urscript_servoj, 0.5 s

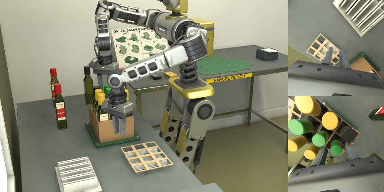R joints 108 2 -116 89 110 -65 30, 403 46 976, 0 1 -100, 76 -65 -1, 56. L joints 103 66 -123 93 -86 68 57, 437 391 922, 0 0 -100, 52 -85 0, 22. Torso joints 462. Base. Camera 714 1587 1522, -28 -89 -35, -95 31 -3
servoj([1.8764, 0.0287, -2.0279, 1.5615, 1.9176, -1.1420, 0.5247]) # right
rq_move(125) # right
servoj([1.7968, 1.1495, -2.1539, 1.6318, -1.4986, 1.1903, 0.9911]) # left
rq_move(204) # left
set_torso([0.462])
set_base([0.000, 0.000, 0.0000])

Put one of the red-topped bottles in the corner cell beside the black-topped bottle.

servoj([1.9366, 0.0791, -1.9632, 1.5323, 1.9725, -1.2323, 0.4536]) # right
servoj([1.7967, 1.1482, -2.1539, 1.6308, -1.4981, 1.1906, 0.9913]) # left
set_base([0.000, 0.000, -0.0004])
